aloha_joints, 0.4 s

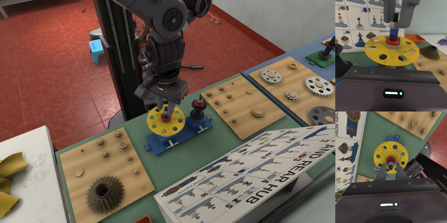R joints 103 9 -131 100 -50 6 -122, 425 -41 188, 0 0 -100, -87 -49 0, 27. L joints 6 13 -83 74 61 -6 29, 423 -39 99, 94 -25 -21, -26 -97 0, 24. Torso joints 899. Base. Camera 746 -216 653, -53 30 -80, 49 87 0
[0.104, 0.226, -1.446, 1.288, 1.071, -0.112, 0.509, 0.21, 1.795, 0.160, -2.284, 1.737, -0.872, 0.112, -2.122, 0.25, 0.899, 0.000, 0.000, 0.000]

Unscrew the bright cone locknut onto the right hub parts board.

[0.104, 0.227, -1.446, 1.288, 1.072, -0.111, 0.509, 0.00, 1.677, 0.242, -2.132, 1.711, -1.026, 0.030, -1.358, 0.25, 0.899, 0.000, 0.000, 0.000]
